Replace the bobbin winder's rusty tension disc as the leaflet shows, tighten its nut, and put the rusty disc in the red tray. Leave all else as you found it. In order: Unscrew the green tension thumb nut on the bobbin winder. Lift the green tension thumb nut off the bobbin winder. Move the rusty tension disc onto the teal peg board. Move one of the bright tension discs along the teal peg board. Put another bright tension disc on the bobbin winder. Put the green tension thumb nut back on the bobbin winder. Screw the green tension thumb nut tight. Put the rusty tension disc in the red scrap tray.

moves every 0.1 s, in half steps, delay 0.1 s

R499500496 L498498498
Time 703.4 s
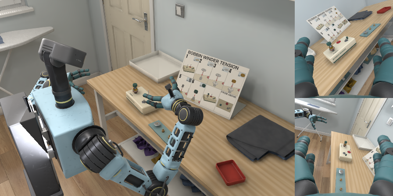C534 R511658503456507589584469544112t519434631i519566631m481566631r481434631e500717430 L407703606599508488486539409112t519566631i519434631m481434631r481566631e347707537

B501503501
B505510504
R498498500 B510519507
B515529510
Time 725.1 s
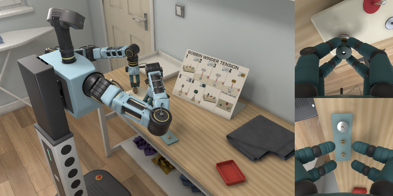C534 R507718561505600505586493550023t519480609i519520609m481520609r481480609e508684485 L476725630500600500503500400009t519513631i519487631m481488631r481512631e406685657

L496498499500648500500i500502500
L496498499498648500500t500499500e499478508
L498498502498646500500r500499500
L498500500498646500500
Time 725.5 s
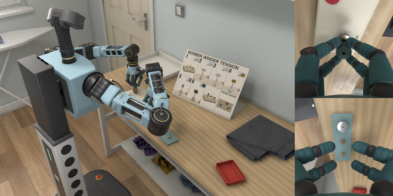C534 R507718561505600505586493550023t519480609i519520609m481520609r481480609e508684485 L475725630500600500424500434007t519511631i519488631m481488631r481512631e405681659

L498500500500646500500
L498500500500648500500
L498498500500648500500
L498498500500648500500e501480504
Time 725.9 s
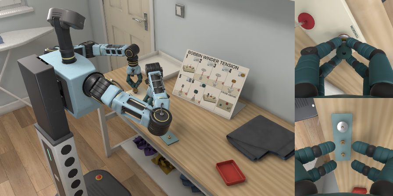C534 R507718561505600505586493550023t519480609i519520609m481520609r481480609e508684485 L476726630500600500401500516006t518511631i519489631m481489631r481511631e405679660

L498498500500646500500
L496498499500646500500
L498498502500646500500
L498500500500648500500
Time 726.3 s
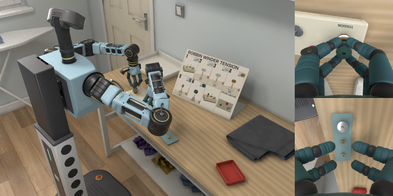C534 R507718561505600505586493550023t519480609i519520609m481520609r481480609e508684485 L476725630500600500449500586006t518511631i519489631m481489631r481511631e405676660

L498500500500648500500
L496498499500648500500
L496498501500646500500e502484502
L498498502500646500500
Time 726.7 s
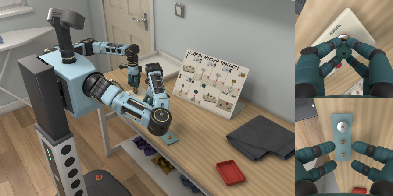C534 R507718561505600505586493550023t519480609i519520609m481520609r481480609e508684485 L476726630500600500534500594006t518511631i519489631m481489631r481511631e405675661

L498500500500648500500
L498498500500648500500
L496498499500648500500
L496498499500620500500
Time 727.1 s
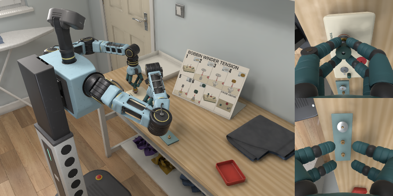C534 R507718561505600505586493550023t519480609i519520609m481520609r481480609e508684485 L476725631499600500594501533006t518511631i519489631m481489631r481511631e405673661

L496500499500574500500
L498500500
hold
hold
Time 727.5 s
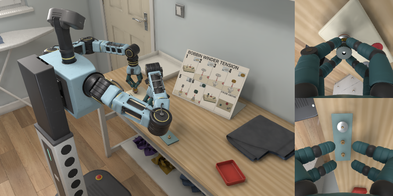C534 R507718561505600505586493550023t519480609i519520609m481520609r481480609e508684485 L475725630499600500598501480006t518511631i519489631m481489631r481511631e406672661

hold
L496498499500498498500t500495500i500506500m500505500r500495500
L496498499500488498500
L498500500500448500500t500495500i500506500m500505500r500495500e500496500
L498500500500402500500t500499499i500502499m500502499r500498499
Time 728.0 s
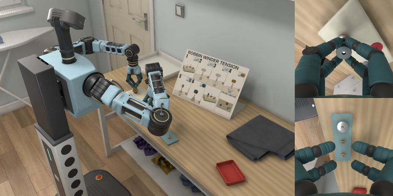C534 R507718561505600505586493550023t519480609i519520609m481520609r481480609e508684485 L475725630500600500598500482001t518508631i519492632m481491631r481509631e405672661

L498500500500370500500t500496498i500506497m500507497r500494497
L498500500500358500500t500493496i500511494m500511494r500490495
L498498502500354500500t500490496i500514493m500515493r500487494
L498498500500352500500e502504498
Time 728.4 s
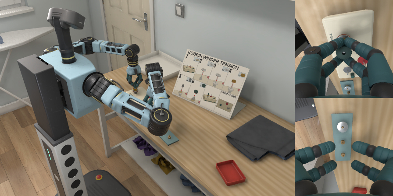C534 R507718561505600505586493550023t519480609i519520609m481520609r481480609e508684485 L475726630500600500589500546000t519507631i519494631m481493631r481506630e405673661

L498498500500352500500m500513494
L498498500500352500500
L498498500500352500500
L498498500500352500500
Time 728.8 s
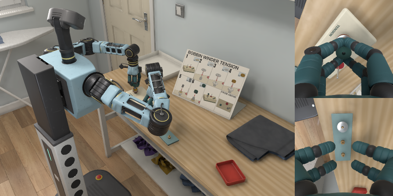C534 R507718561505600505586493550023t519480609i519520609m481520609r481480609e508684485 L476726630500600500521500598000t519506631i519495631m481493631r481505630e405674661

L498498500502352500500
L498498500500352500500e500508498
L498498500500354500500
L498498500500354500500
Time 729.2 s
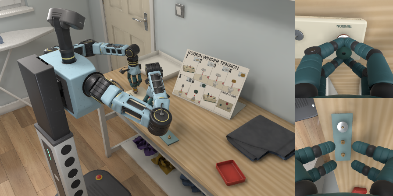C534 R507718561505600505586493550023t519480609i519520609m481520609r481480609e508684485 L475726630499600500438500579000t519506631i519495630m481493631r481505630e405677660

L498498500500354500500
L498498500500352500500
L498498500500352500500
L498496500502352500500e501510496
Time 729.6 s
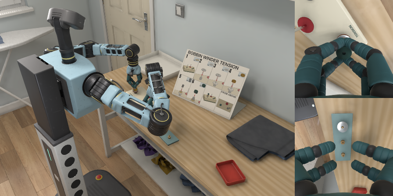C534 R507718561505600505586493550023t519480609i519520609m481520609r481480609e508684485 L476726630499600500400499503000t519504630i519497630m481495630r481504630e405679660

L496496499502352500500
L496496499502352498500
L496496499502352498500
L498496500500352498500e501512496
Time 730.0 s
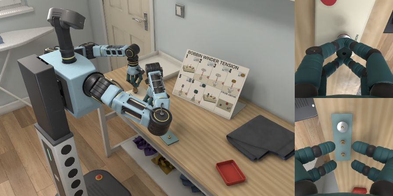C534 R507718561505600505586493550023t519480609i519520609m481520609r481480609e508684485 L476726631499600500434499425000t519504630i519497630m481496630r481503630e405681659

L498496500500354500500
L498496500500354500500
L498496500500352500500
L498496500502360500500
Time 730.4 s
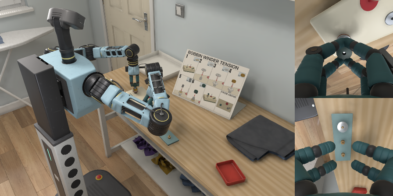C534 R507718561505600505586493550023t519480609i519520609m481520609r481480609e508684485 L475725631499600500516500401000t519504630i519498630m481496630r481503629e405684658

L498496500502402500500
L498496500500448500500
hold
hold
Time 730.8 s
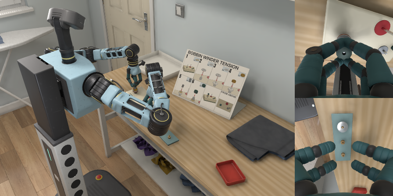C534 R507718561505600505586493550023t519480609i519520609m481520609r481480609e508684485 L475725630499600500572500430000t519504630i519497630m481496630r481503629e406688656

hold
hold
L498496500502502500500t499495498i500508496m500509496r500492496
L498496500500512500500t499500500i500502499m500502499r500498499
L498496500500552500500t500505501i500494501m500495501r500505501
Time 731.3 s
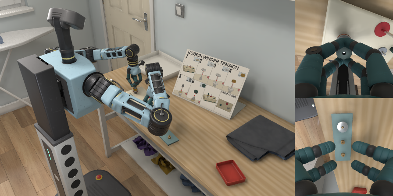C534 R507718561505600505586493550023t519480609i519520609m481520609r481480609e508684485 L475725630500600500573500431000t519504630i519497630m481496630r481503630e406688656

L498498500500598500500t500507501i500492501m500493501r500508501e501480508
L498498500500630500500t500508501i500492501m500493501r500507501
L498498502500644500500t499506501i500493501m500492501r500506501
L498498502498648500500i500494501
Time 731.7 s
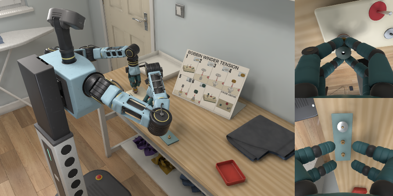C534 R507718561505600505586493550023t519480609i519520609m481520609r481480609e508684485 L476725630499600500525500403004t519511631i519490631m481492630r481510631e406685657

L498500502498648500500t499500500i500497500m500494501r500501500
L498500500498648500500t500499500i500501500m500500501r500499500e499478508
L496500499500648500500m500502500
L498498500500648500500
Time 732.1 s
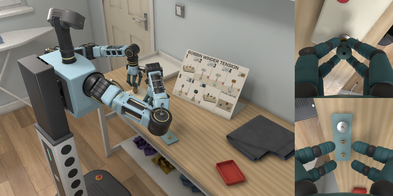C534 R507718561505600505586493550023t519480609i519520609m481520609r481480609e508684485 L476725631500600500441500419009t518512631i519487631m481487631r481512631e405682659

L496500499500646500500
L498500502498646500500
L498500500498646500500
L498498500500648500500e501482504
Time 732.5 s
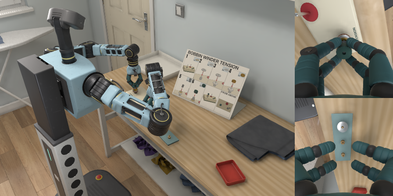C534 R507718561505600505586493550023t519480609i519520609m481520609r481480609e508684485 L476725631500600500400500494007t518511631i519488631m481488631r481511631e405679660

L496498499500648500500
L498498500500648500500
L496500499500648500500
L498500502500646500500
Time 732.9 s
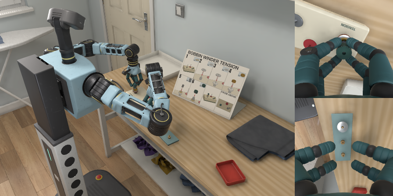C534 R507718561505600505586493550023t519480609i519520609m481520609r481480609e508684485 L476725630500600500432500573007t518511631i519488631m481489631r481511631e405677660

L498500500500646500500e502482502
L498498500500646500500
L498498500500648500500
L496498499500648500500
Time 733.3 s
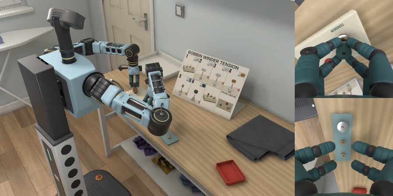C534 R507718561505600505586493550023t519480609i519520609m481520609r481480609e508684485 L476725630500600500513500599007t518511631i519488631m481489631r481511631e405674661

L496500499500648500500
L498500500500648500500
L498498500500648500500
L498498500500648500500e500486502
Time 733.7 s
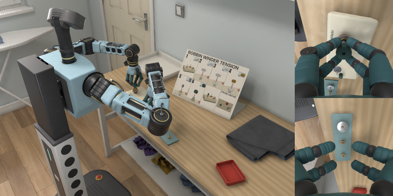C534 R507718561505600505586493550023t519480609i519520609m481520609r481480609e508684485 L476726630499600500585501553007t518511631i519488631m481489631r481511631e405673661

L498498500500638500500
L496500501500598500500
hold
hold
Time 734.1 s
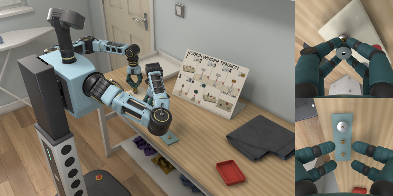C534 R507718561505600505586493550023t519480609i519520609m481520609r481480609e508684485 L475726630499600500599501483007t518511631i519488631m481489631r481511631e406671661

L498498500500504498500
hold
hold
L498500500500498500500t500495500i500505500m500505500r500495500
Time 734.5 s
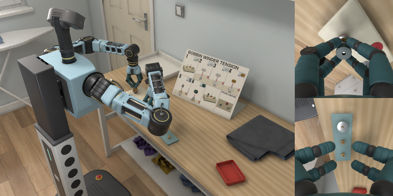C534 R507718561505600505586493550023t519480609i519520609m481520609r481480609e508684485 L476725630500600500598500479007t518511631i519488631m481489631r481511631e405671661

L498500500500488500500
L498500500500448500500t500494500i500505500m500505500r500495500
L498498500500402500500t500498499i500502499m500502499r500498499
L496498499500370500500t500495498i500507497m500507497r500493497
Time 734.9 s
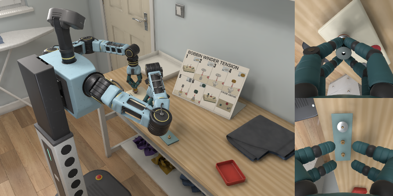C534 R507718561505600505586493550023t519480609i519520609m481520609r481480609e508684485 L476725630500600500600500496000t518507632i519492632m481491632r481508632e406672661

L496498499500356500500t500492496i500512494m500512494r500488494e498508500
L496498499500354500500t500490495i500514493m500515493r500486493
L498498500500352500500t500491496i500513494r500487494
L498498500500352500500
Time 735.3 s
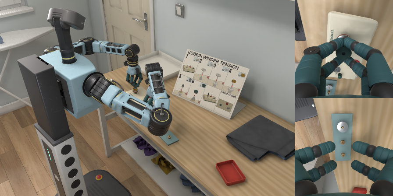C534 R507718561505600505586493550023t519480609i519520609m481520609r481480609e508684485 L476726630500600500570500572000t519506631i519494631m481493631r481506631e405673661

L498498500500352500500e500506498
L498498500500354500500
L498498500500354500500
L498498500500352500500
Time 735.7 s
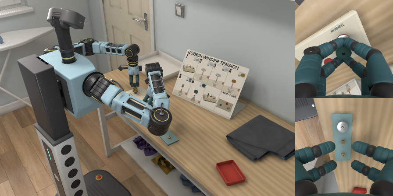C534 R507718561505600505586493550023t519480609i519520609m481520609r481480609e508684485 L475726631500600500489500599000t519506631i519494631m481493631r481506631e405675661

L498498500500352500500
L498498500500352500500e500510498
L498498500502352500500
L498498500500352500500
